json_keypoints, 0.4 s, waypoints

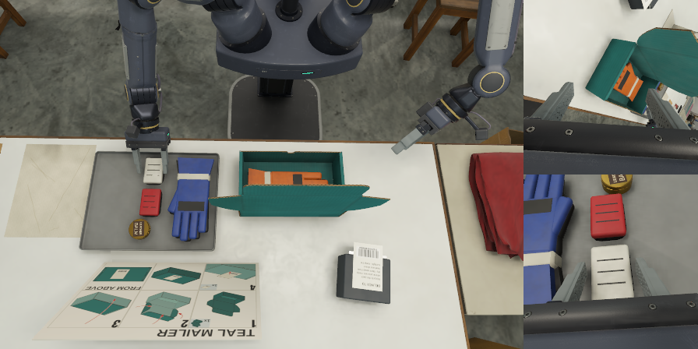R 499 -403 828, 71 0 -71, 0 -100 0, 64. L 485 265 988, 41 -58 -71, 41 -58 71, 96. Base. Camera 809 -113 1741, -31 3 -95, 0 100 3
{"right": {"points": [414.0, -402.6, 913.2, 498.8, -360.6, 828.3, 498.6, -444.6, 828.1]}, "left": {"points": [435.8, 334.7, 1072.7, 508.4, 232.0, 1028.5, 460.7, 299.0, 946.7]}, "base": [0.0, 0.0, 0.000]}

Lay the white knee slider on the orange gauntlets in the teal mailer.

{"right": {"points": [413.1, -402.8, 909.7, 497.8, -369.2, 825.0, 498.3, -435.2, 825.0]}, "left": {"points": [435.8, 334.7, 1072.6, 508.4, 232.0, 1028.4, 460.7, 299.0, 946.6]}, "base": [-0.1, 0.2, 0.000]}
